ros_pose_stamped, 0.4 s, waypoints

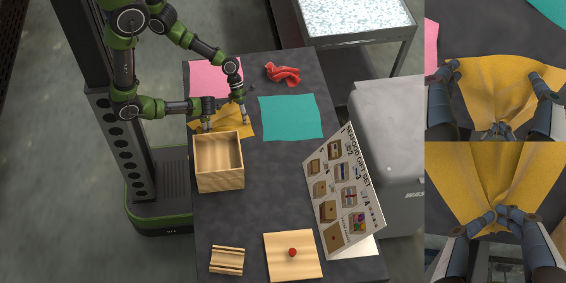R 259 -89 17, 1 -1 -100, 29 -96 1, 1, tips 0 -9 143, 12 9 145, -12 9 145. L 418 -14 16, 0 1 -100, 30 -95 -1, 120, tips 0 69 145, 12 -68 147, -12 -68 147. Base. Camera 300 -1272 1566, -1 58 -81, 99 -8 -7
right_pose: {position: {x: 0.2592, y: -0.0893, z: 0.0166}, orientation: {x: 0.989, y: 0.149, z: 0.003, w: 0.005}}
right_gripper: {position: 0.0007}
right_thumb: {thumb_x: 0.0000, thumb_y: -0.0090, thumb_z: 0.1435}
right_index: {index_x: 0.0115, index_y: 0.0088, index_z: 0.1452}
right_middle: {middle_x: -0.0115, middle_y: 0.0086, middle_z: 0.1452}
left_pose: {position: {x: 0.4184, y: -0.0135, z: 0.0162}, orientation: {x: -0.988, y: -0.153, z: -0.001, w: 0.006}}
left_gripper: {position: 0.1201}
left_thumb: {thumb_x: 0.0000, thumb_y: 0.0691, thumb_z: 0.1453}
left_index: {index_x: 0.0115, index_y: -0.0680, index_z: 0.1466}
left_middle: {middle_x: -0.0115, middle_y: -0.0682, middle_z: 0.1465}
base: {forward: 0.0000, left: 0.0000, turn_left: 0.000}

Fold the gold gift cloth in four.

right_pose: {position: {x: 0.2592, y: -0.0893, z: 0.0160}, orientation: {x: 0.989, y: 0.149, z: 0.003, w: 0.005}}
right_gripper: {position: 0.0000}
right_thumb: {thumb_x: 0.0000, thumb_y: -0.0062, thumb_z: 0.1424}
right_index: {index_x: 0.0115, index_y: 0.0062, index_z: 0.1444}
right_middle: {middle_x: -0.0115, middle_y: 0.0059, middle_z: 0.1441}
left_pose: {position: {x: 0.4187, y: -0.0131, z: 0.0261}, orientation: {x: -0.988, y: -0.153, z: 0.000, w: 0.008}}
left_gripper: {position: 0.1189}
left_thumb: {thumb_x: 0.0000, thumb_y: 0.0679, thumb_z: 0.1457}
left_index: {index_x: 0.0115, index_y: -0.0679, index_z: 0.1467}
left_middle: {middle_x: -0.0115, middle_y: -0.0681, middle_z: 0.1466}
base: {forward: 0.0000, left: -0.0001, turn_left: 0.000}
